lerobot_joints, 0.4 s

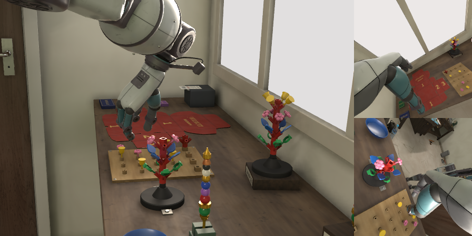R joints 102 37 -105 89 -67 86 14, 647 -124 129, 7 43 -90, -88 -40 -26, 17, tips 22 32 153, 23 84 155, 9 54 92. L joints 90 52 -37 121 67 -110 51, 611 251 537, 0 0 -100, -100 0 0, 119, tips 22 14 152, 30 -130 154, 6 -130 154. Torso joints 528. Camera 481 -1182 463, 23 93 -27, 97 -24 2
{"right_j1.pos": 102.0, "right_j2.pos": 36.8, "right_j3.pos": -104.6, "right_j4.pos": 88.9, "right_j5.pos": -66.8, "right_j6.pos": 86.5, "right_j7.pos": 14.3, "right_grip.pos": 14, "right_thumb_x.pos": 21.8, "right_thumb_y.pos": 31.8, "right_thumb_z.pos": 153.3, "right_index_x.pos": 23.0, "right_index_y.pos": 83.8, "right_index_z.pos": 155.2, "right_middle_x.pos": 8.9, "right_middle_y.pos": 54.2, "right_middle_z.pos": 92.2, "left_j1.pos": 89.9, "left_j2.pos": 52.1, "left_j3.pos": -37.3, "left_j4.pos": 121.2, "left_j5.pos": 67.0, "left_j6.pos": -109.8, "left_j7.pos": 50.6, "left_grip.pos": 100, "left_thumb_x.pos": 21.5, "left_thumb_y.pos": 13.6, "left_thumb_z.pos": 151.9, "left_index_x.pos": 29.9, "left_index_y.pos": -129.6, "left_index_z.pos": 153.6, "left_middle_x.pos": 5.8, "left_middle_y.pos": -130.1, "left_middle_z.pos": 154.5, "t1.pos": 527.7}

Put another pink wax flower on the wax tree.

{"right_j1.pos": 100.1, "right_j2.pos": 22.6, "right_j3.pos": -106.6, "right_j4.pos": 75.4, "right_j5.pos": -66.4, "right_j6.pos": 98.1, "right_j7.pos": 5.0, "right_grip.pos": 14, "right_thumb_x.pos": 21.9, "right_thumb_y.pos": 31.6, "right_thumb_z.pos": 153.3, "right_index_x.pos": 22.9, "right_index_y.pos": 83.8, "right_index_z.pos": 155.2, "right_middle_x.pos": 8.9, "right_middle_y.pos": 54.2, "right_middle_z.pos": 92.4, "left_j1.pos": 89.9, "left_j2.pos": 52.2, "left_j3.pos": -37.2, "left_j4.pos": 121.1, "left_j5.pos": 67.1, "left_j6.pos": -109.7, "left_j7.pos": 50.6, "left_grip.pos": 100, "left_thumb_x.pos": 21.5, "left_thumb_y.pos": 13.6, "left_thumb_z.pos": 151.9, "left_index_x.pos": 29.9, "left_index_y.pos": -129.6, "left_index_z.pos": 153.6, "left_middle_x.pos": 5.8, "left_middle_y.pos": -130.1, "left_middle_z.pos": 154.5, "t1.pos": 527.6}
